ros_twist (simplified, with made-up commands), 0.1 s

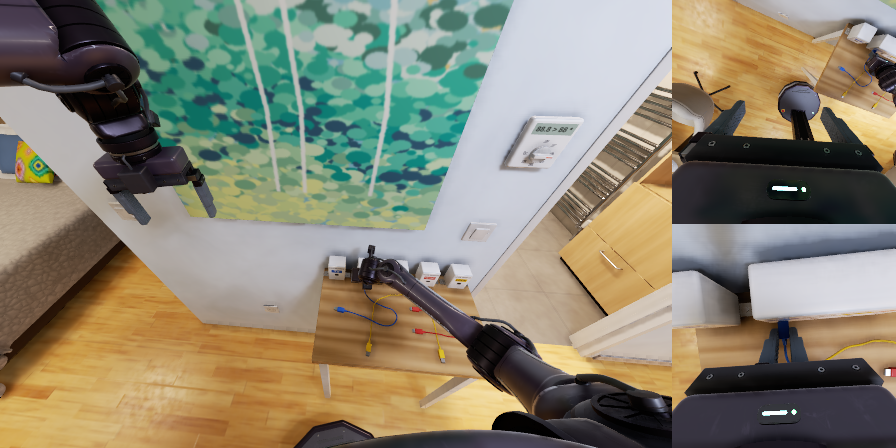R 596 -210 54, 41 -10 -91, -25 -97 0, 15. L 507 227 541, 0 0 -100, 0 -100 0, 110. Base. Camera 139 -14 820, 71 -13 -69, -17 -99 0

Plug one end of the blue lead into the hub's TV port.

right_twist: {linear: {x: 0.003, y: 0.009, z: 0.001}, angular: {x: 0.00, y: 0.00, z: 0.00}}
right_gripper: {position: 0.028}
left_twist: {linear: {x: 0.000, y: 0.000, z: 0.000}, angular: {x: 0.00, y: 0.00, z: 0.00}}
left_gripper: {position: 0.110}
cmd_vel: {linear: {x: 0.000, y: 0.000}, angular: {z: 0.00}}
